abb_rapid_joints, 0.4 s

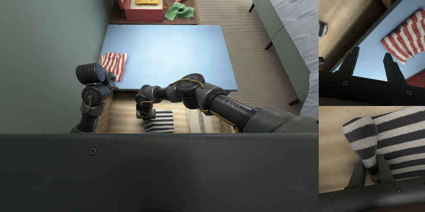R joints 54 -17 -118 50 -54 -16 -19, 380 81 666, 0 3 -100, 0 -100 -3, 24. L joints 10 11 -19 121 30 -105 -67, 495 240 912, 41 -4 -91, 79 51 34, 50. Torso joints 816. Base. Head 0 66. Camera 110 0 1488, 41 0 -91, 0 -100 0
T_ROB_R: MoveAbsJ [54.0,-17.4,-118.4,50.5,-54.2,-15.8,-18.9], vmax, fine, tool0;
T_ROB_R: g_MoveTo 24.1;
T_ROB_L: MoveAbsJ [10.3,11.3,-19.1,121.4,30.1,-105.5,-67.4], vmax, fine, tool0;
T_ROB_L: g_MoveTo 49.9;
Set_torso [815.9];
Set_base [0.0,0.0,0.0];
Set_head [-0.1,66.1];

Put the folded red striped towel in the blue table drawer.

T_ROB_R: MoveAbsJ [53.9,-16.2,-117.7,52.0,-50.3,-15.6,-20.2], vmax, fine, tool0;
T_ROB_L: MoveAbsJ [10.3,11.3,-19.2,121.4,30.1,-105.5,-67.3], vmax, fine, tool0;
Set_base [-0.1,0.0,0.0];
